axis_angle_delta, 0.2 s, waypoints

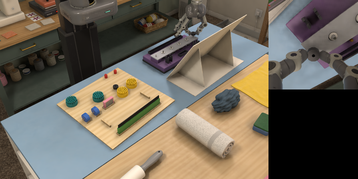R 458 486 956, 0 0 -100, -56 -83 0, 21, tips 0 -23 176, 30 103 173, 0 21 178, -30 104 173. Base. Camera 1562 -632 1808, -65 41 -64, 56 83 -4

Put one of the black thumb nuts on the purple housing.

position: 0.0 -0.1 -0.7; gripper: 0.6; thumb: 0.0 0.9 -0.3; index: 0.0 0.5 -0.4; middle: 0.0 -1.5 -0.5; ring: 0.0 0.0 0.0
base: 0.0 0.0 0.0
